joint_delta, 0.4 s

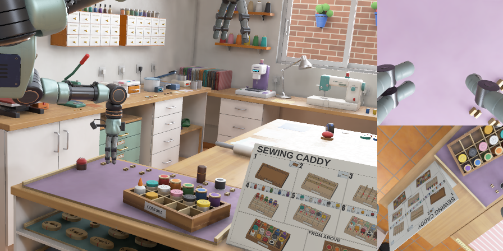R joints 106 -22 11 6 -115 -66, 624 4 1413, 0 0 -100, 0 100 0, 126, tips 0 -75 146, 12 74 147, -12 74 147. L joints 10 43 74 42 -88 -119, 448 537 935, 0 0 -100, 31 95 0, 53, tips 0 36 146, 12 -35 147, -12 -34 147. Torso joints 882. Base. Camera 68 -1111 1436, 37 90 -21, 93 -36 7

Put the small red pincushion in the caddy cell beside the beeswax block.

R499500501500499500500t500500500i500500500m500500500 L437612417632591440501t500500500i500499500m500500500 B500500500
